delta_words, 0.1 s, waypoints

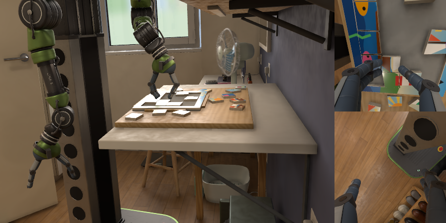R -441 497 1069, -4 99 12, 88 -3 47, 126, tips 0 -75 146, 12 74 147, -12 74 147. L -28 247 1233, -7 100 2, 96 7 -29, 34, tips 0 26 146, 12 -25 146, -12 -25 146. Base. Camera 1166, -1 25 97, 100 5 0

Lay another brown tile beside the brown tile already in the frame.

R near 1 tipright 1i500500500m500500500 L right 48 up 20 near 22 tipaway 0 close 1t500500500i500500500m500500499 B499500500
